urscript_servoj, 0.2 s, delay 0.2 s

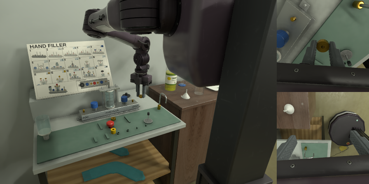R joints 153 58 -147 115 -78 26 -151, 420 -332 362, -1 0 -100, -96 -26 1, 110. L joints 83 19 -107 80 -69 -4 104, 499 74 115, 0 0 -100, -73 -68 0, 25. Torso joints 840. Camera -404 382 531, 88 -28 -39, -31 -95 1
servoj([2.6659, 1.0048, -2.5704, 2.0096, -1.3640, 0.4604, -2.6311]) # right
rq_move(0) # right
servoj([1.4492, 0.3368, -1.8691, 1.4024, -1.2119, -0.0636, 1.8220]) # left
rq_move(198) # left
set_torso([0.840])

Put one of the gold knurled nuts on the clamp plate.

servoj([2.6648, 1.0056, -2.5711, 2.0101, -1.3628, 0.4586, -2.6310]) # right
servoj([1.4711, 0.4128, -1.8182, 1.4125, -1.2692, -0.0514, 2.0428]) # left
rq_move(209) # left
